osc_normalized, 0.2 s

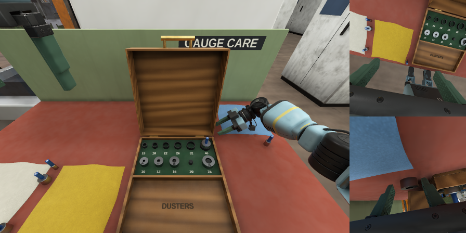R 639 -227 29, 0 76 -65, -100 1 0, 55. L 365 231 424, 0 0 -100, 0 -100 0, 110. Base. Head 0 41. Camera 175 0 516, 75 0 -66, 0 -100 0

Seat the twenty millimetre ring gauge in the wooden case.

[0.000, 0.007, -0.001, 0.000, 0.000, 0.000, 0.00, 0.000, 0.000, 0.000, 0.000, 0.000, 0.000, -1.00, 0.000, 0.000, 0.000, 0.000, 0.000]
